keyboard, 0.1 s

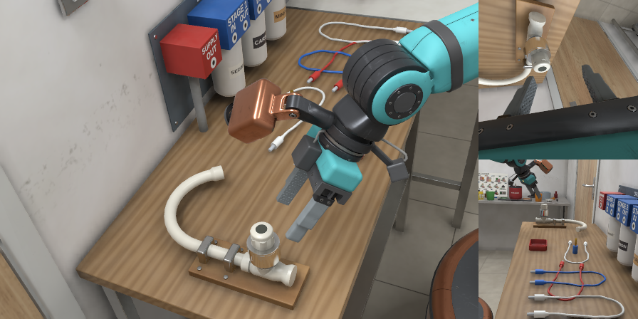R 8 571 510, -57 81 -18, 11 -14 -98, 70. Camera 755, -8 67 74, 99 11 0

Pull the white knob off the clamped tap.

> a2 f5 w7 i1 q1 j2
